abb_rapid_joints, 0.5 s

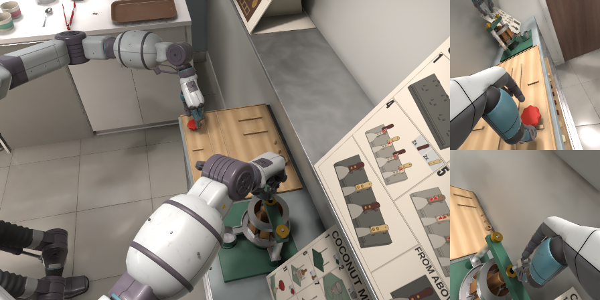R joints 120 52 -82 95 73 -52 11, 882 -220 258, 27 -3 -96, 81 56 21, 11, tips 21 35 152, 24 77 154, 9 55 78. L joints 87 57 -56 93 100 -69 -46, 747 285 62, 1 -2 -100, -31 95 -2, 40, tips 21 -17 153, 21 -99 155, 9 -55 93. Torso joints 420. Base. Camera 633 -705 1027, 16 63 -76, 98 -22 2
T_ROB_R: MoveAbsJ [120.2,52.1,-82.4,95.0,73.2,-52.0,11.1], vmax, fine, tool0;
T_ROB_R: g_MoveTo 10.6;
T_ROB_R: Set_thumb [21.1,35.1,152.4];
T_ROB_R: Set_index [23.6,76.8,154.5];
T_ROB_R: Set_middle [8.9,55.4,78.2];
T_ROB_L: MoveAbsJ [87.1,56.7,-56.3,92.6,100.0,-68.9,-45.6], vmax, fine, tool0;
T_ROB_L: g_MoveTo 39.7;
T_ROB_L: Set_thumb [21.2,-16.8,152.9];
T_ROB_L: Set_index [21.1,-99.1,154.8];
T_ROB_L: Set_middle [8.6,-54.7,92.7];
Set_torso [419.6];
Set_base [0.0,0.0,0.0];

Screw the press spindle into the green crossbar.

T_ROB_R: MoveAbsJ [120.1,51.5,-82.5,94.1,74.0,-53.0,10.4], vmax, fine, tool0;
T_ROB_R: g_MoveTo 0.0;
T_ROB_R: Set_thumb [23.1,45.2,150.4];
T_ROB_R: Set_index [24.6,67.6,151.3];
T_ROB_R: Set_middle [8.9,55.5,78.1];
T_ROB_L: g_MoveTo 39.8;
T_ROB_L: Set_thumb [21.4,-17.2,152.9];
T_ROB_L: Set_index [21.1,-99.3,154.8];
T_ROB_L: Set_middle [8.5,-54.7,92.3];
Set_base [0.0,-0.1,0.0];
